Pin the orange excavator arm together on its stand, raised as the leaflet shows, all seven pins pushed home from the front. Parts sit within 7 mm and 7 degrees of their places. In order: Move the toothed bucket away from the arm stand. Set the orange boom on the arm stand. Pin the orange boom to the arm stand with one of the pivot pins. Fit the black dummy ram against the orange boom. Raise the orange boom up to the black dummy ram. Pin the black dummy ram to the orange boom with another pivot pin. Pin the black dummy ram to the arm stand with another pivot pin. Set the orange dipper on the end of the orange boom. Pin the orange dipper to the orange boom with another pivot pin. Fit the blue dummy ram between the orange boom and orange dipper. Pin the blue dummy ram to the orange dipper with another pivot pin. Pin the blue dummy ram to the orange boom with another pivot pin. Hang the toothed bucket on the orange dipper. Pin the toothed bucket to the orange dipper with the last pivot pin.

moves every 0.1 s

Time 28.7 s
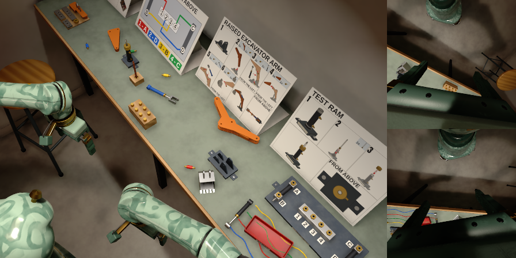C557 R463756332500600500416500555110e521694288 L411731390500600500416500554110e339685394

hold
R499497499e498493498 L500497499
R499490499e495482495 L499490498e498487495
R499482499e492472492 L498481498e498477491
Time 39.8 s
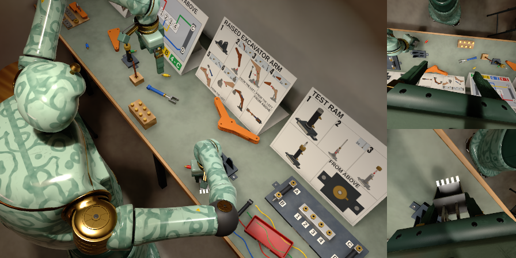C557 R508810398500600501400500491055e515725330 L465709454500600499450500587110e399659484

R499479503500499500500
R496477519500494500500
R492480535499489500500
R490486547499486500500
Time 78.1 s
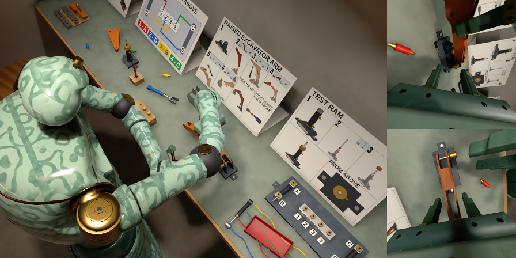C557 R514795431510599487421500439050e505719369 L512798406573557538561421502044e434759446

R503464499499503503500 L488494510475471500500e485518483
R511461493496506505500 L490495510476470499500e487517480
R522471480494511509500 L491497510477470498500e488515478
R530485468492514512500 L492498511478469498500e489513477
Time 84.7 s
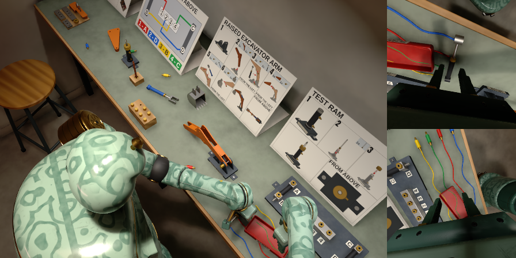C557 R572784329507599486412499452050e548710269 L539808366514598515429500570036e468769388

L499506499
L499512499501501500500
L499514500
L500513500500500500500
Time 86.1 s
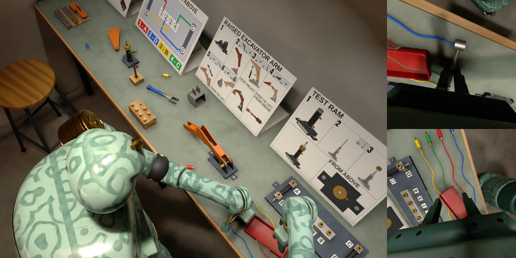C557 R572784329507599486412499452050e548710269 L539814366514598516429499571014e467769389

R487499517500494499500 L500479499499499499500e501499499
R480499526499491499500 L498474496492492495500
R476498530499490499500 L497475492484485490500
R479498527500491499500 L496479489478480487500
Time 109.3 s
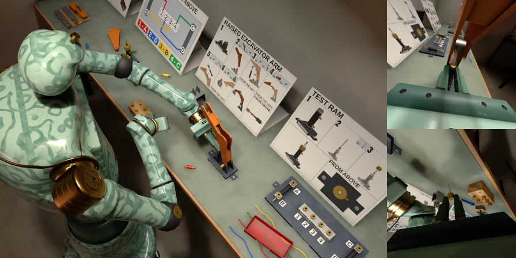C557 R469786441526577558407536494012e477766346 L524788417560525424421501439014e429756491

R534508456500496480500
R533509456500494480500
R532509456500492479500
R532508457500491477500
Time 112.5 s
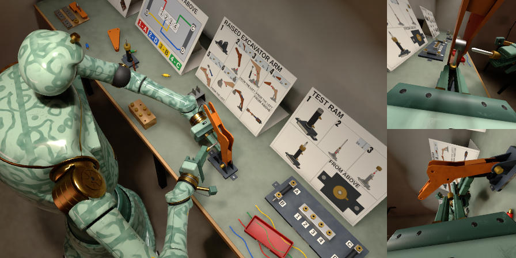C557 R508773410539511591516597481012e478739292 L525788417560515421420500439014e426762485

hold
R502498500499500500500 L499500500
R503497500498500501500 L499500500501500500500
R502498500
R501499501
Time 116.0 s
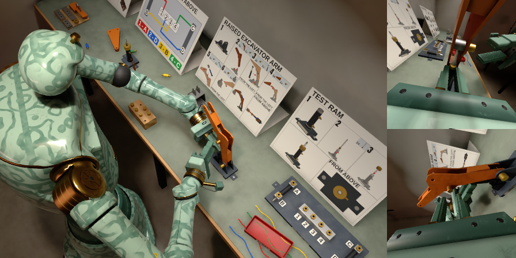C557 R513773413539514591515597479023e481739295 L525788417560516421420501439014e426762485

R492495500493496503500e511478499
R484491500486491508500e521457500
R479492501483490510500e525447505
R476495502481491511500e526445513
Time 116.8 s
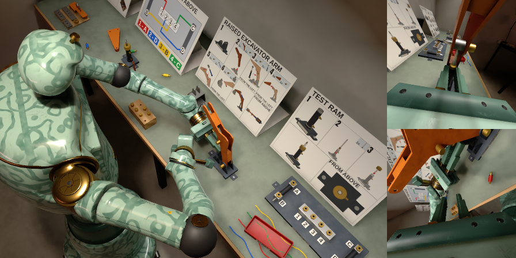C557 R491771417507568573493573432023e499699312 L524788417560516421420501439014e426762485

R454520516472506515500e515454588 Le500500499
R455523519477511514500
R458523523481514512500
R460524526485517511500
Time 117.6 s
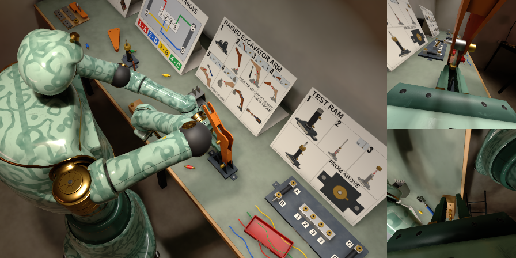C557 R456791441500593536433527431023e498698374 L524788417560516421420501439014e426762485

R469514543502530514500
R472509545505532516500
R476503547508533517500
R481499543509530516500e486527516
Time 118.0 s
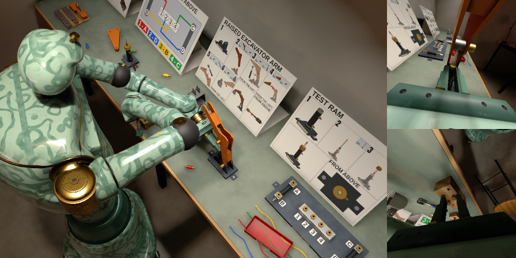C557 R444794459496591542406512467023e490713387 L524788417560516421420501439014e426762485

R488496534508524513500
R494495522506516509500
R499497509
R501499502502501500500
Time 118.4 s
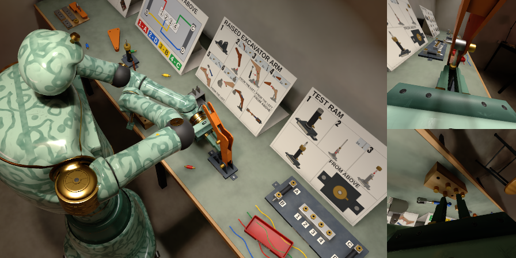C557 R441793469495587549400500491023e487718390 L524788417560516421420501439014e426762485

R501499500
hold
R501504500501500500497 L500499499503500502500
R501511500 L500498499509500507500
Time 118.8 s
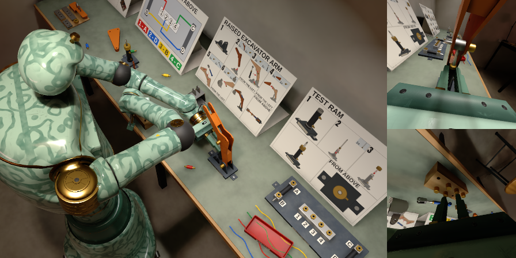C557 R441795469496586550400500491020e487719390 L524788417559520422420500439014e427761486

R501516500501500501500 L499499501509500507500
R501519500 L499500502505500504500
R501516500501500500500
R500507499
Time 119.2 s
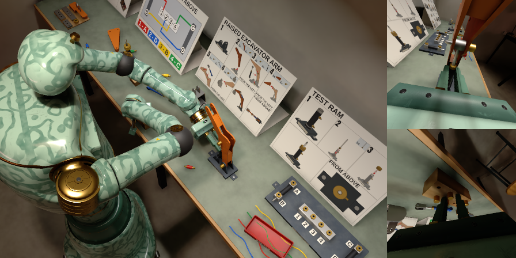C557 R441802470495586551400499491020e486725389 L524788417558529424421500439014e431754492

R500501499
hold
R500499500500500500479
hold
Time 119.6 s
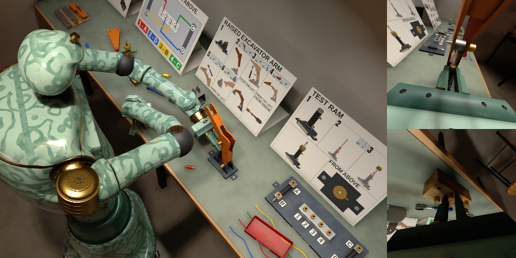C557 R441801469495586551400499491012e486726389 L524788417558529424420500439014e431754492

hold
hold
hold
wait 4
R499491500
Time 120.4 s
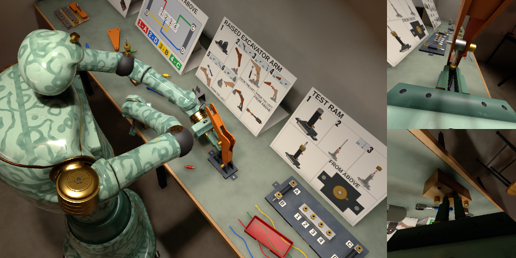C557 R441801469495586551400499491012e486726389 L524788417558528424420500439014e431754492

R500480500
R501467499500500499500
R503461496500497497500
R515474485501489486500
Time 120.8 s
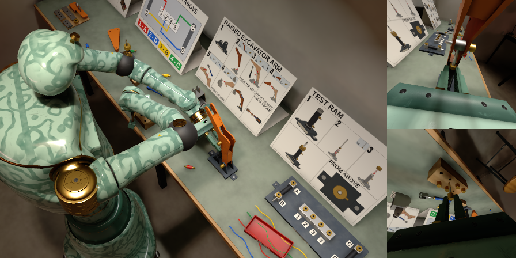C557 R443787468497586552401504487012e489716388 L524788417558528424420500439014e431754492

R528491474502480476500e513474486
R534501469502476472500e513479483
R534504468500476470500e511480485
R533506469498477469500
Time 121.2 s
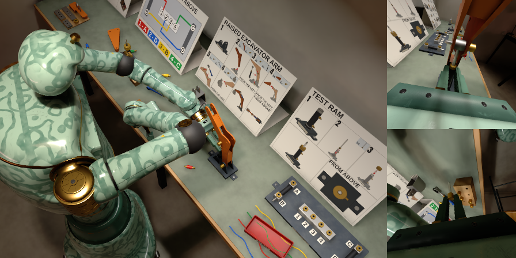C557 R458788455515582556422544456012e495707381 L524788417558528424421500439014e431754492

R534507469496477469500
R534509468494478469500
R534510468493479469500e505495490
R533511469491480469500e510512480
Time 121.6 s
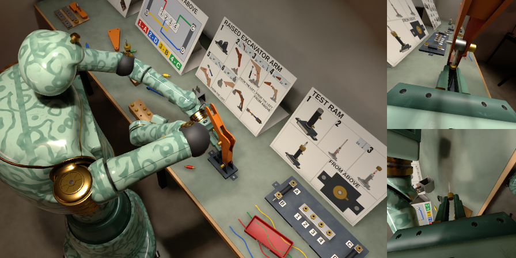C557 R473792441533575557469566432012e497702376 L524788417558529424420500439014e431754492

R533512468490480469500e513526469
R534514467489481469500e513531463
R533515467487482469500e509531463
R533516468485483469500e506531463
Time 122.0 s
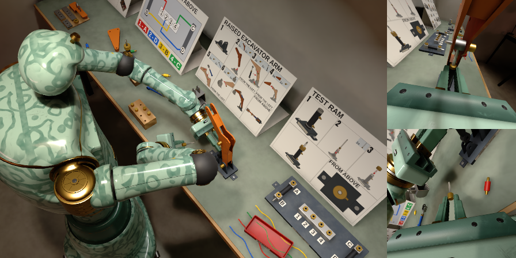C557 R488798427550566557521554419012e503714361 L524788417558529424420500439014e431754492

R532517468484484469500e503530463
R533519468483485469500e500529463
R532519468483486471500e497527465
R526516473485489476500e496522471
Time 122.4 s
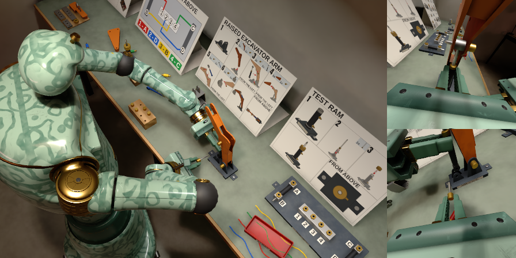C557 R502807413564554554556515419012e503726346 L524788417558529424421500439014e431754492

R519513480488492482500e495517479
R510507489493496490500e497509488
hold
hold
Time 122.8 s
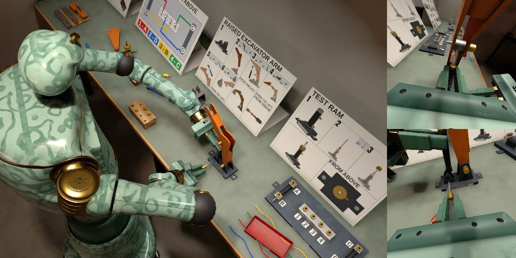C557 R506809409568550554561501421012e501730340 L524788417558528424420500439014e431754492

hold
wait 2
L499500501499499499500
L498500502498499498500
L498500502498500498500
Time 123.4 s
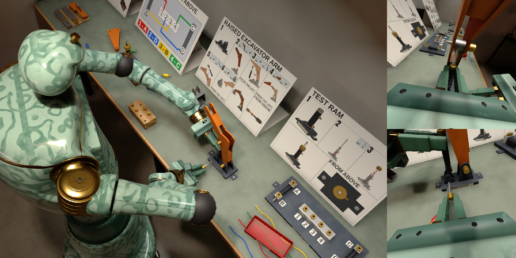C557 R506809409568550554561501421012e501730340 L524788418559527424421501439014e429755492

L498501502497500498500
L498501501497500498500
L498501502497500498500
L499500502498500498500
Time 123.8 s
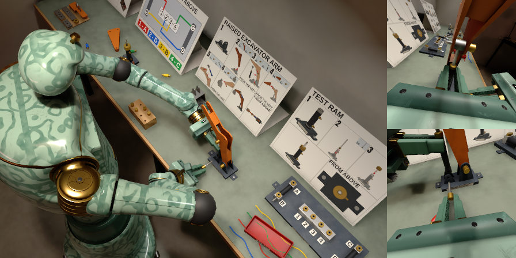C557 R506809410568550554561501421012e501730340 L523789419560522423421500439014e426759489

L500500501498500498500
L500500500
L499500500499500499500
L498500501498500498500
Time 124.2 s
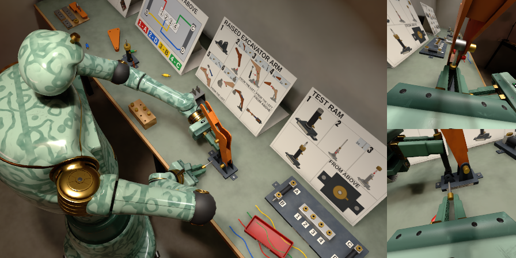C557 R506809409568550554561501421012e501730340 L523789419560519422421500439014e425761488

L498501502497499498500
L498501502497499498500
L499500501498500498500
hold
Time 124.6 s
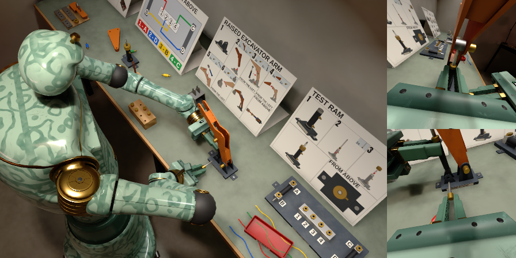C557 R506809410568550554561501421012e501730340 L522790420561514422421500439014e423764486

L500500500499500499500
hold
hold
R503498502 L498502503496500497500
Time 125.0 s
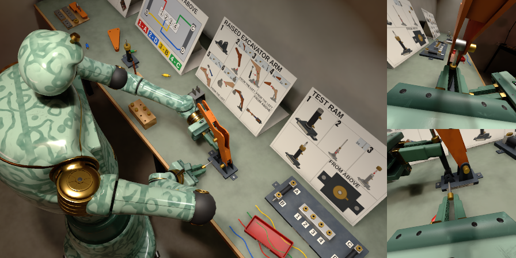C557 R506809409568550554561501421012e501730340 L522790420561512422421500439014e423765485

R505496504e500499497 L495505506492501493500
R503497503e500499496 L494506507490500492500e491517473
R501499500500499500500e500499498 L495506506491499493500e494514474
L497504503e498507484
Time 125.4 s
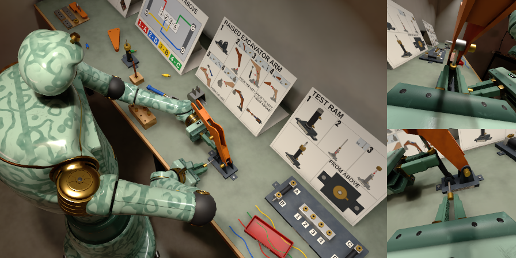C557 R507809411568550554562501421012e502730339 L520793423561496421421500439014e419771475

Le500502494
R499499500
hold
hold
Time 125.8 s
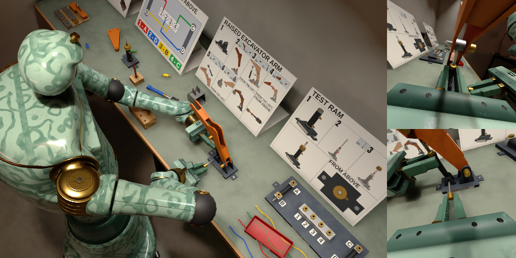C557 R507808411568550554562501422012e502730339 L520793423561495421421500439014e419772473

hold
R501501501499500501500e500500499 L500499500500500499500
R502501502499500502500e500500497 L500499499
R502501502e500500498
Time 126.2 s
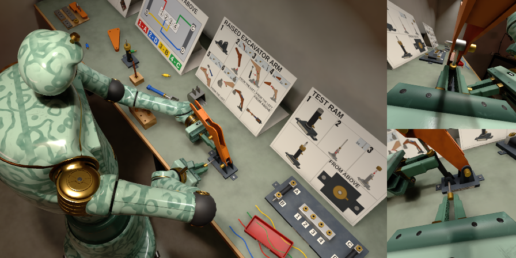C557 R508809411567552554562501422012e502730338 L520793423561495421421501439014e419772473

Re500500499
R503499503500499500500
R506499505e500501498
R507499506e499503497
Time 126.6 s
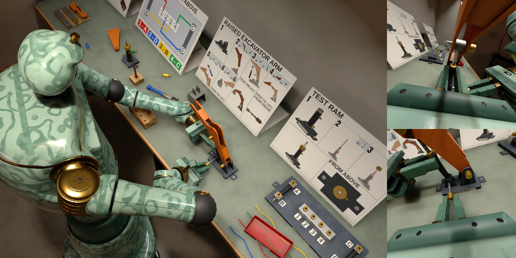C557 R510809413566552554563501422012e502730338 L520793422561495421421501439014e419772473

R507500505e499502498
Re500501500
R501500501
hold
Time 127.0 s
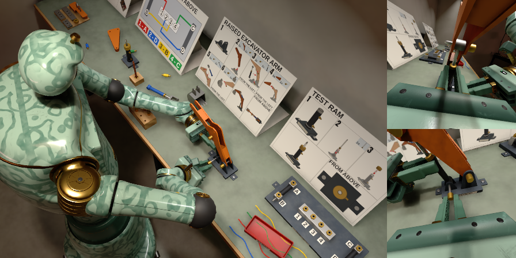C557 R512809414566552554563501422012e501731338 L520793423561495421421501439014e419772473

hold
R504499504 L500499500
R509499507e499501501
R511500509e498503500
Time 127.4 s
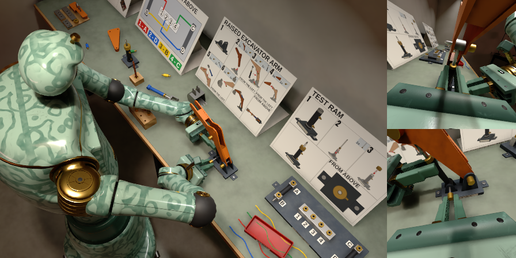C557 R514809416566552554562501422012e501730338 L520793423561495421421501439014e419772473

R509500507500500500500e499503500
R506500505e499503499
R505500504e499504498
hold
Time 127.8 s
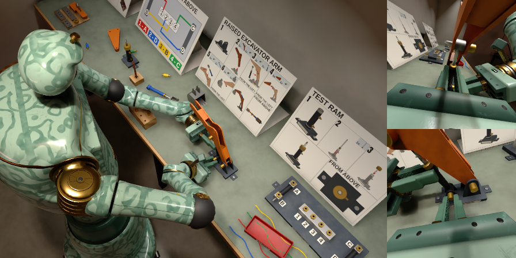C557 R517809418566552554562501422012e501732337 L520793423561495421421501439014e419772473

R502500501500500500511
hold
hold
R499499500
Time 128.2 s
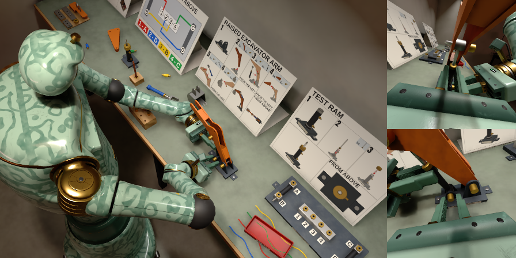C557 R517809418566552554562501422023e501732338 L520793423561495421421501439014e419772473

hold
hold
R498499499
R489499492e495509486
R482500486e493513479
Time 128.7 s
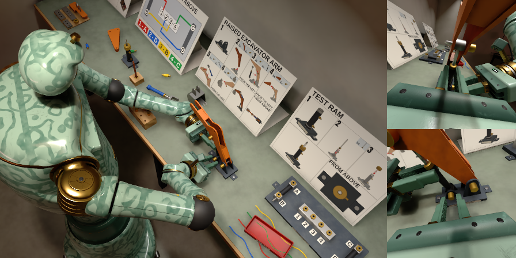C557 R515809417566552554562501422023e500733335 L520793423561495421421501439014e419772473

R487500489e495508487
hold
hold
R499500500
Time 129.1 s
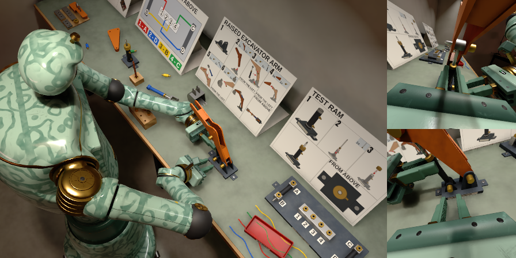C557 R512809414566552554562501422023e499735332 L520793423561495421421501439014e419772473

L500499500501500500522
hold
L500499500500500499500
hold
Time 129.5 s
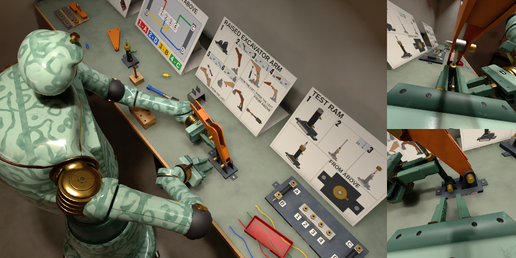C557 R512809414566552554562501422023e499736332 L520793423560495420420501439014e419772473

hold
hold
L498501501
L491501510e490506501
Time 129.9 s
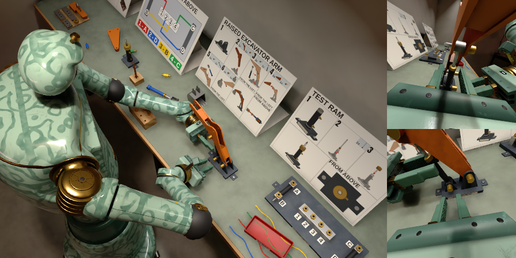C557 R512809414566552554562501422023e499736332 L520793423561495421421501439036e419772473

L485501521e482508508
L484499535503498502500e478503523
R500499500 L486496546507497504524e476496536
L489493550510496505500
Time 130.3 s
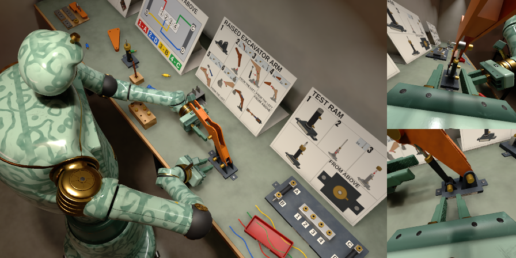C557 R512809414566552554562501422023e499736332 L514792437563501422422502437056e410773483

L492492552512495506512
L492491552512495507500
L491490552512495507500
L489490552512496507500
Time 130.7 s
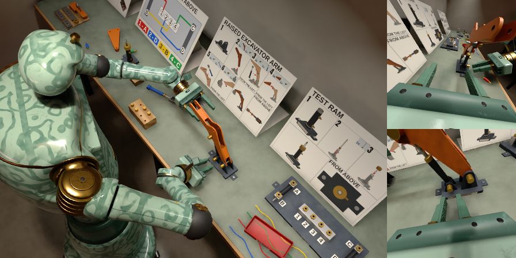C557 R512809414566552554562501422023e499736332 L510789460567522429427507432068e402764502

L487490551511497508500
L484491551511497508500
L483491551511497507500
L482491550511498507500
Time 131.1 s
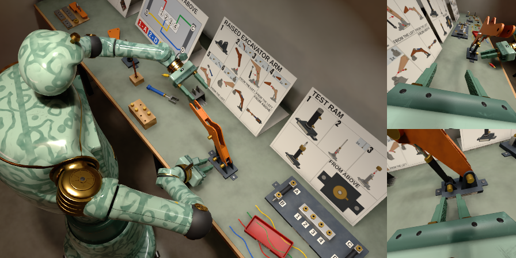C557 R512809414566552554562501422023e499736332 L503785483567541438430510430068e395751516

L480492550511498508500
L478492549510498508500
L477492548510499508500
L475493548510500508500
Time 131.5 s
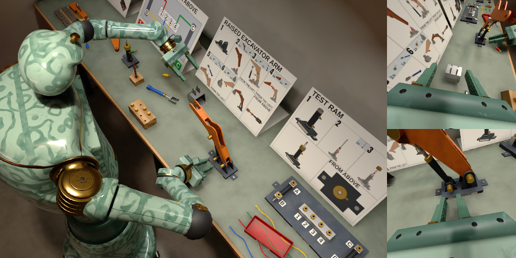C557 R512809414566552554562501422023e499736332 L494781505563558448430513430068e389739524

L474494547510500508500
L472495547510500508500
L470496546510501508500
L469496546509502508500
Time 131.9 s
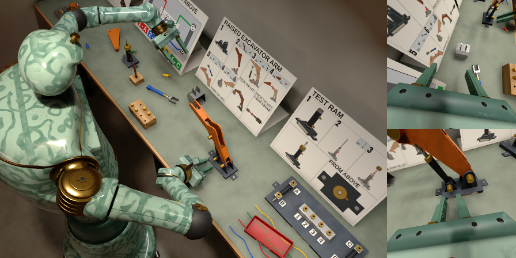C557 R512809414566552554562501422023e499736332 L481779526555572458428515432068e383730528

L467497545509502509500
L466499543509502509500
L464501543510503509500
L462502541510504508500
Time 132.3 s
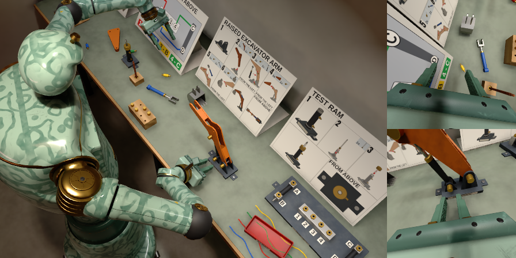C557 R512809414566552554562501422023e499736332 L468778543545582465425514436068e380724530

L461504540509504509500
L459507538509504509500
L458509536509505509500
L457511534509506509500
